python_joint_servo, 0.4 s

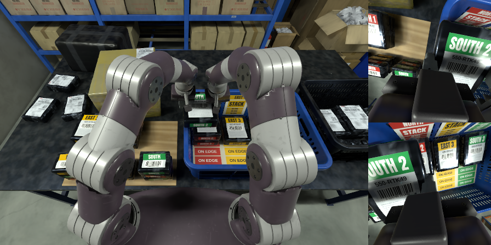R joints -11 28 13 95 -21 36 25, 519 -150 303, 20 -17 -96, 2 -98 18, 0. L joints -25 32 17 80 -13 43 34, 523 12 308, 20 8 -98, 1 -100 -8, 0. Torso joints 813. Base. Head 0 55. Camera 15 0 898, 57 0 -82, 0 -100 0
right.servo_j([-0.187, 0.496, 0.232, 1.652, -0.365, 0.621, 0.435])
right.gripper.move(0.000)
left.servo_j([-0.438, 0.555, 0.291, 1.404, -0.235, 0.749, 0.599])
left.gripper.move(0.000)
torso.move(0.813)
base.move(0.000, 0.000, 0.000)
head.move(0.002, 0.963)

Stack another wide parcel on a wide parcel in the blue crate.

right.servo_j([0.001, 0.590, 0.302, 1.640, -0.411, 0.439, 0.331])
left.servo_j([-0.581, 0.816, 0.259, 1.171, -0.232, 0.754, 0.734])
